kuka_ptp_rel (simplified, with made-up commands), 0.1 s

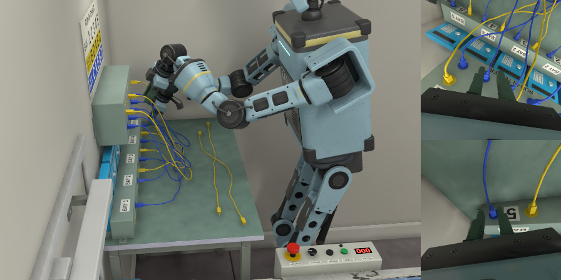R joints 43 24 -20 75 15 -77 12, 603 -368 67, 46 -18 -87, 5 98 -18, 26. L joints 69 -12 -36 72 19 -93 53, 592 -78 293, 50 -25 -83, -6 95 -32, 26. Torso joints 511. Base. Camera 489 1644 982, -6 -89 -46, -100 8 -2

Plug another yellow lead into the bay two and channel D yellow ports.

R: PTP_REL {A1 -0.89, A2 -0.27, A3 1.04, A4 2.95, A5 -1.32, A6 -3.09, A7 3.77}
L: PTP_REL {A1 -3.68, A2 0.66, A3 -1.86, A4 7.60, A5 -3.97, A6 -3.42, A7 5.01}
